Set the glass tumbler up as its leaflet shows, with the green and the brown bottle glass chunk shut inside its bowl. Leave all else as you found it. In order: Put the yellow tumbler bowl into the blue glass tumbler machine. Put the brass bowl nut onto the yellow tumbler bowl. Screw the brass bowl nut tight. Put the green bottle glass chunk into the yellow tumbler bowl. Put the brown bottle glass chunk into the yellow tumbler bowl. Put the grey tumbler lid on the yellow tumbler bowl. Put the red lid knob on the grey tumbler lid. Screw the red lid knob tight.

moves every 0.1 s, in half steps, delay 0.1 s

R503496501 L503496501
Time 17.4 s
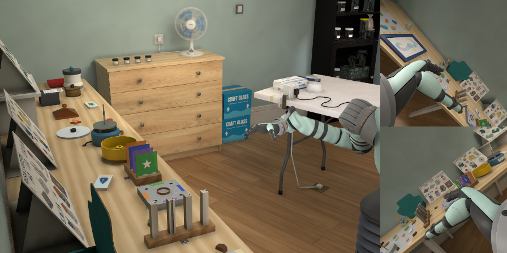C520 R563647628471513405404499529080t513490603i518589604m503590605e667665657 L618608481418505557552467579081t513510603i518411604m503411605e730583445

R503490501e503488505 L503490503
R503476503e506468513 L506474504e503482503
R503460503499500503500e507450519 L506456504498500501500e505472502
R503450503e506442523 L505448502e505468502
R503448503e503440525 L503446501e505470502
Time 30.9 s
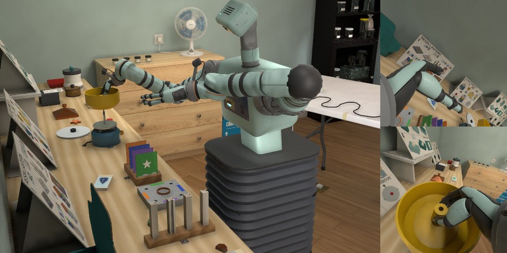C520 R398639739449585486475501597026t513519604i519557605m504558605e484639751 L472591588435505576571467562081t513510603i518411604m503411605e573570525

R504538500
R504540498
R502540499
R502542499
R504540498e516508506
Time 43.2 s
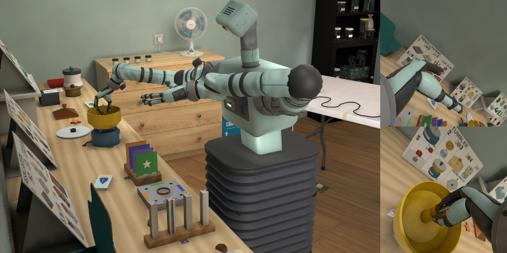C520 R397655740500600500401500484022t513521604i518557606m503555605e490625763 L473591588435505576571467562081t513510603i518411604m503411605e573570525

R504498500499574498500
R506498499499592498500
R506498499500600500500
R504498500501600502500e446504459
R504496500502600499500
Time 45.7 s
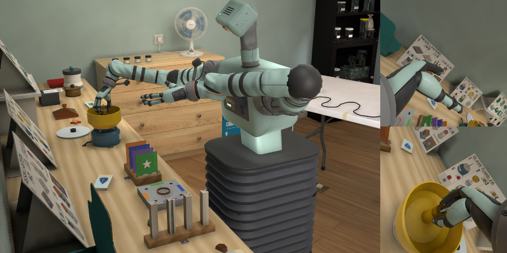C520 R398655739500600499438499422030t513518605i518562605m504560605e482624758 L472591588435505576571467562081t513510603i518411604m503411605e573570525

Rt500504499i500498499m500499499
Rt501510498i500493499m500496499
Rt501517495i499489498m500494497
R502496499500504500500m500493498
R502494499500524500500t501513497i500493499
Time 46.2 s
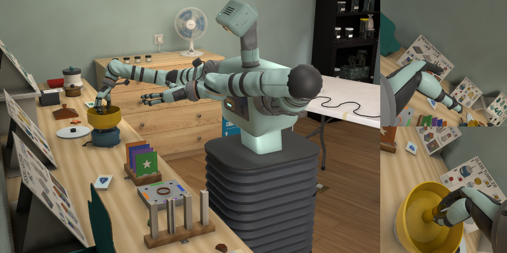C520 R398655739500600500439500420025t513521604i518559605m503559605e481623757 L472591588435505576571467562081t513510603i518411604m503411605e573570525

R504494498500550500500
R502496499500576500500e542496529
R502496499500592500500t502515496i499492498
R504496498500596500500t502517496i499491498m501493498e523470522
R504496498500598500500t502518494i499490497
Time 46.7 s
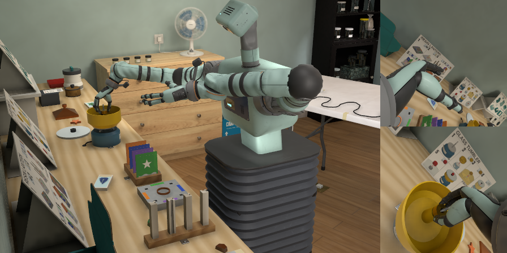C520 R398655739501600500407501464024t512521604i518558605m503558605e489621764 L473591588435505576571467562081t513510603i518411604m503411605e573570525

R502496499500600500500
R502496499501600502500t502517495e465488481
R503496501502600499500m500492497
R503496501502600499500
R503496503502600499500
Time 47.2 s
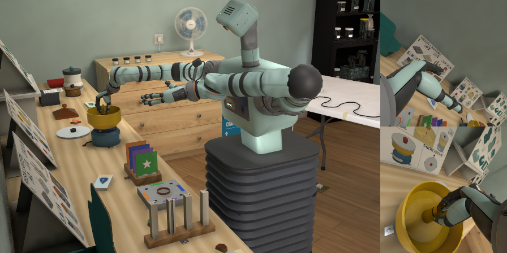C520 R398655739500600499423501563023t513522604i519558605m503558605e481616759 L472591588435505576571467563081t513510603i518411604m503411605e573570525

R505496502500596500500
R504496500502582499500
R503494501502562499500t500514496i499492498m501496498
R504494500500536500500t500505499i500497500m500499500
R505496502500510500500t500499500i500501500m500501500
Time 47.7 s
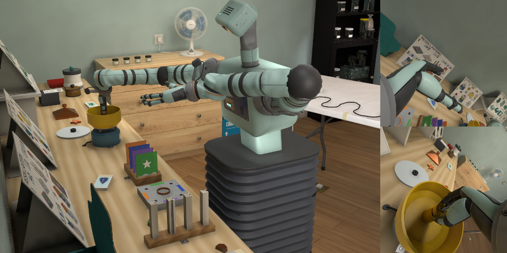C520 R398655739500600500483500599023t514521604i518558605m503557605e470617748 L472591588435505576571467562081t513510603i518411604m503411605e573570525

R505496502500472500500t500499500i500501500m500501500
R504496500500436500500t500499500i500502500m500502500
R503496501500412500500t500498500i500503500m500503500e550492552
R502496499499400503500t500497500m500503500
R501496497499392503500i500502500
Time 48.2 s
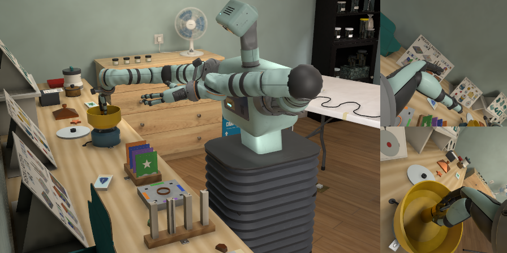C520 R398655740501600500441501581030t514518605i519562605m503560605e480615758 L473591588435505576571467562081t513510603i518411604m503411605e573570525

R501496497498390501500i499500500
R502494499498392501500t499499500m500501500e550502532
R502494499499392503500
R503496501499392503500
R501494502498392501500e488542483
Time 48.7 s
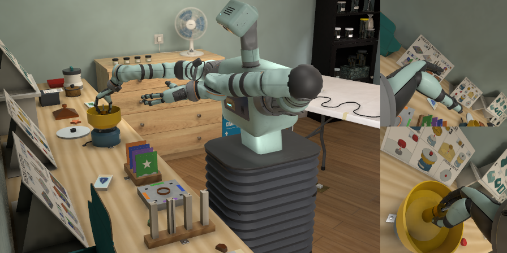C520 R398655739501600500400501500033t513517605i518562605m503562605e490615765 L473591588435505576571467562081t513510603i518411604m503411605e573570525

R502496499498392501500
R503496497498400501500t500503500i500501500m500498500
R501494497498436501500t500505500i500501500m500495500
R502494499500476500500t500505500
Rt499500500m500495500
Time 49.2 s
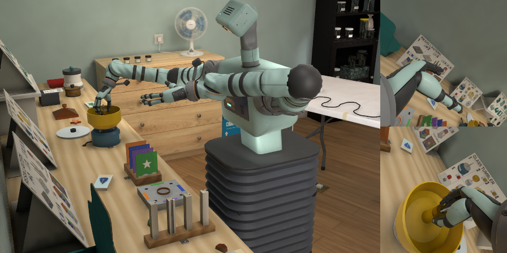C520 R398655739500600499437500422030t513518605i518563605m503560605e482622759 L472591588435505576571467562081t513510603i518411604m503411605e573570525

R504496500500500500500t499501500m501500500
Rt500507498i500496499m500498499
Rt501513497i500492499m500496498
R504496498501504502500t501511497i500494499
R504496498501526502500t501510498i500496500
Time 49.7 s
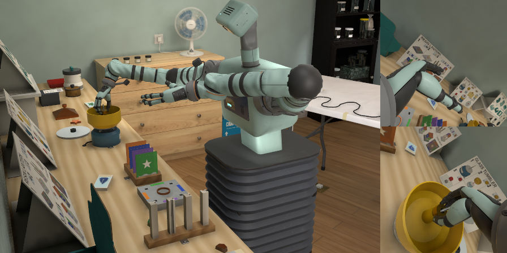C520 R398655739500600499439500421025t513521604i518559605m503558605e482622759 L472591588435505576571467562081t513510603i518411604m503411605e573570525

R504496498500550500500t501512497i500496499m501495499
R504496498500574500500t501513497i499495499
R502496499500592500500t502514496i499493498m501494498e533470529
R502496499500598500500t502516496i499492498m500493498
R502496499500598500500t502517495i500491498
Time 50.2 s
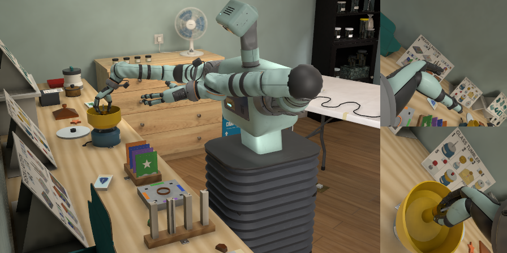C520 R398655739501600500404501474024t512522604i518559605m504558605e490615766 L473591588435505576571467562081t513510603i518411604m503411605e573570525

R502496499500598500500e481472493
R502496499500600500500
R502496499501600502500
R503496501501600502500
R503496501500598500500
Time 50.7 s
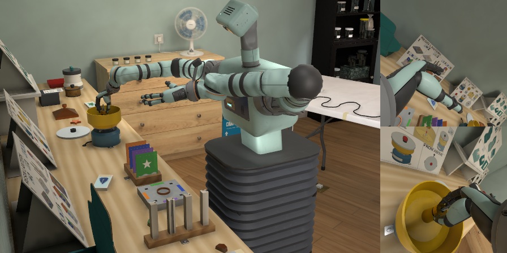C520 R398655739500600499417500556023t513522604i519559605m503558605e484611762 L473591588435505576571467563081t513510603i518411604m503411605e573570525

R503496501501596497500
R503496501502582499500
R503496501503562501500t500512497i499493499m500496499
R503496503500536500500t500504499i500498500m500499500
R503496503500510500500t500499500i500501500m500501500
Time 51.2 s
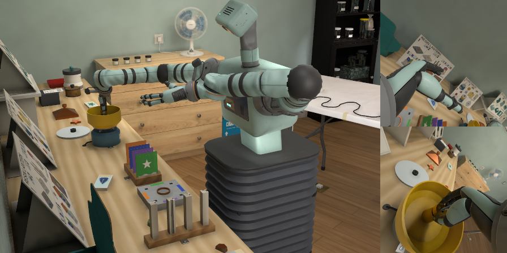C520 R398655739500600500483500599023t514522604i519559605m503557605e469614749 L472591588435505576571467562081t513510603i518411604m503411605e573570525

R505496502500472500500i500502500m500502500
R504496500500438500500t500499500i500503500m500502500
R503496501500414500500t500499500i500503500m500503500
R503498501498398501500e563492557
R502496499498390501500t500499500
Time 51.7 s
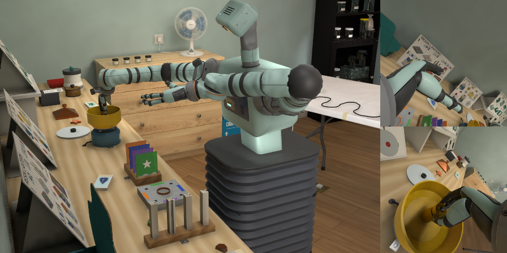C520 R398655740501600500450500587029t514519604i519562605m503560605e476614755 L473591588435505576571467562081t513510603i518411604m503411605e573570525

R501494497499390503500i500498500
R501494497499390503500t500498500m500501500
R502494499499390503500t499498500i499499500e535518519
R503494501499392503500i499499500
R501494502499392503500
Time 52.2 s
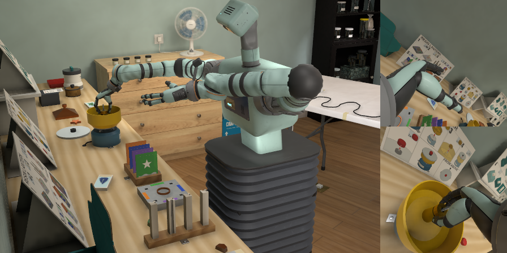C520 R398655739502600500400502501031t514518604i519561605m503562605e490612766 L473591588435505576571467562081t513510603i518411604m503411605e573570525

R500494500498392501500
R501496497498400501500t500503500i500501500m501497500
R503496497499436503500t500505500i500501500m501495500
R504494498499476503500m500495500
Rt500499500m500495500
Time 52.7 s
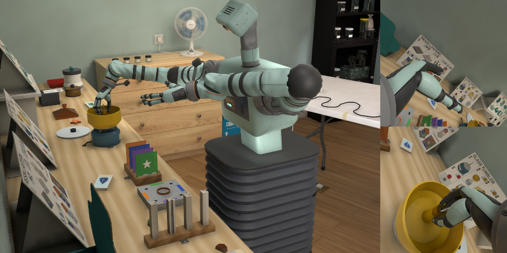C520 R398655739500600500437500422030t513518605i518562605m504560605e483620759 L472591588435505576571467562081t513510603i518411604m503411605e573570525

R504494498500500500500t500504499i500498500m500499499
Rt500511497i500493499m500496498
Rt501519495i499489498m500494497
R502496499500504500500t502519495i499490498
R502494499500526500500i499491498m501492498
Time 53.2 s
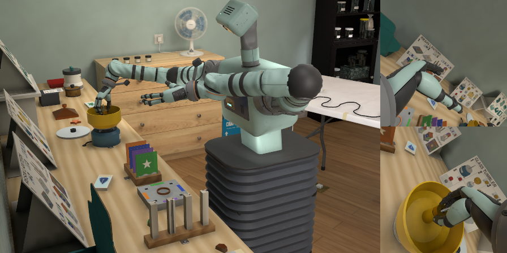C520 R398655739500600499438500421024t513521604i518558605m503558605e482620759 L472591588435505576571467562081t513510603i518411604m503411605e573570525

R504494498502550499500t502518495i500491498
R502496499502574499500t501518495e540482530
R502496499500592500500
R504496498501598502500e520456519
R504496498501598502500
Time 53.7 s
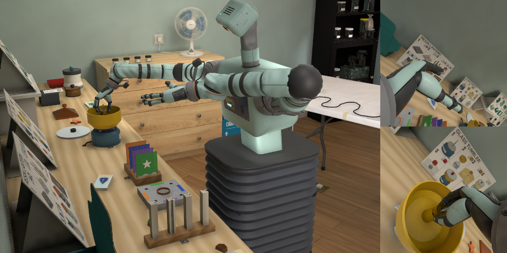C520 R398655739501600500406501465024t513522604i518558605m504558605e490615765 L473591588435505576571467562081t513510603i518411604m503411605e573570525

R502496499498598501500
R503496501498598501500
R503496501500600500500
R503496501502600499500
R503496503502600499500
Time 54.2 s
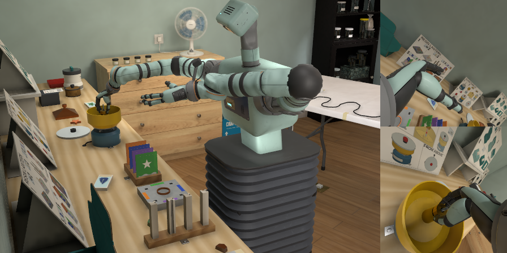C520 R398655739500600499417501556024t513522604i518559605m504558606e484609762 L472591588435505576571467563081t513510603i518411604m503411605e573570525

R503496503502596499500
R503496501502580499500
R503496503500562500500t500513496i499493498m500495498
R505496502500538500500t500505499i500498499m500498499
R505496502502510499500t500499500i500501500m500501500
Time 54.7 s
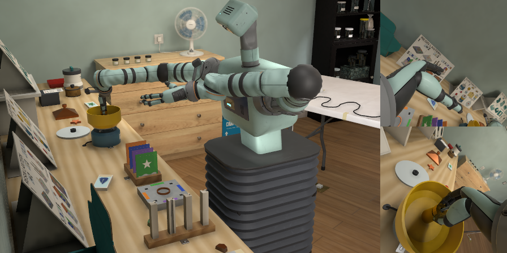C520 R398655739500600499484501599024t514521604i518558605m504557605e470613749 L472591588435505576571467562081t513510603i518411604m503411605e573570525

R505496502500472500500t500499500i500502500m500502500
R504496500500438500500t500499500i500502500m500502500
R503496501501414502500t500498500i500503500m500503500
R502496499498398501500m500503500e562488558
R502496499498392501500t500498500
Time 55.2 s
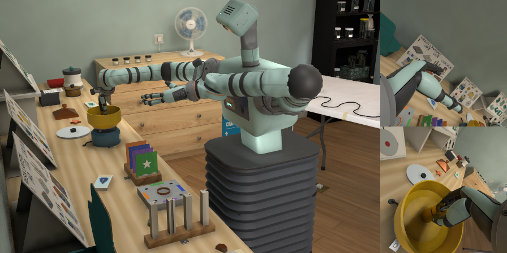C520 R398656740501600500443500582030t514518605i519562605m504560605e479612759 L473591588435505576571467562081t513510603i518411604m503411605e573570525

R502494499499390503500m500502500
R501492497499388503500t499499500i500499500
R503494497499388503500i499499500e536512521
R502494499499390503500
R501494502499392503500
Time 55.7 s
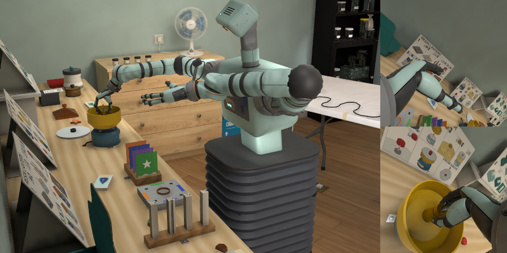C520 R398656739502600500400502501033t514517605i518562605m504563605e490609766 L473591588435505576571467562081t513510603i518411604m503411605e573570525

R500494500499394503500
R502496499498400501500t499503500i500501501m500497500
R503494497498436501500t499505500m500495500
R503494497499474503500i500501500m500495500
Rt500501500m500495500
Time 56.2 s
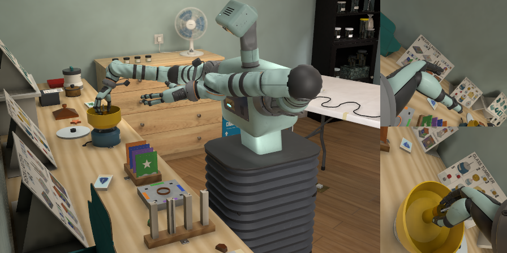C520 R398655739500600499436500423031t513519605i518563606m504560605e483619760 L472591588435505576571467562081t513510603i518411604m503411605e573570525

Rt500502500i500497500m500499500
Rt501509498i500493499m500497499
Rt501516496i500489498m500495498
R502496499500504500500t502520494i500488497m500493497
R502496499500526500500m500493497
